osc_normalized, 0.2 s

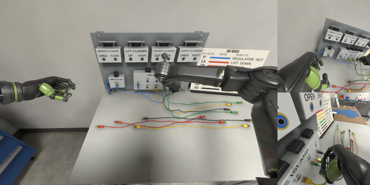R 591 -191 973, 53 11 -84, 0 -99 -14, 0, tips 18 36 106, 20 57 108, 6 45 63, -10 43 55, -22 42 51. L 410 251 1087, 14 -78 -61, -99 -17 -1, 15, tips 17 -25 106, 17 -68 108, 7 -43 74, -10 -40 66, -21 -39 60. Base. Camera 107 0 1341, 76 -1 -65, -2 -100 0

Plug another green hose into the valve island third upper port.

[0.000, 0.000, 0.000, 0.000, 0.000, 0.000, 1.00, 0.000, 0.000, 0.000, 0.000, 0.000, 0.000, 0.000, 0.000, 0.000, 0.000, 0.000, 0.000, 0.000, 0.000, 0.000, 0.000, 0.000, 0.000, 0.000, 0.000, 0.000, 0.68, 0.000, 0.000, 0.000, 0.000, 0.000, 0.000, 0.000, 0.000, 0.000, 0.000, 0.000, 0.000, 0.000, 0.000, 0.000, 0.000, 0.000, 0.000]
